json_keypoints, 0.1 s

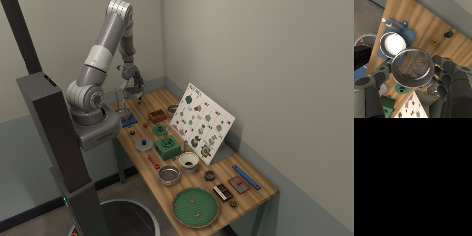R 480 356 983, 1 0 -100, 96 26 1, 103, tips 0 -64 176, 30 56 178, 0 62 178, -30 56 178. Camera -253 -948 1863, 52 61 -60, 76 -65 -1
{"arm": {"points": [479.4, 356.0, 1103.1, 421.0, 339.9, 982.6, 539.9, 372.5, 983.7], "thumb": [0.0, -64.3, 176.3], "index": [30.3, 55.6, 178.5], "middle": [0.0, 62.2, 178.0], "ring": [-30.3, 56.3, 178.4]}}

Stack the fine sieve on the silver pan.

{"arm": {"points": [441.5, 360.1, 1135.4, 388.5, 347.2, 1015.6, 493.6, 373.0, 1015.2], "thumb": [0.0, -52.4, 176.5], "index": [30.3, 52.7, 178.4], "middle": [0.0, 50.0, 178.3], "ring": [-30.3, 51.5, 178.4]}}
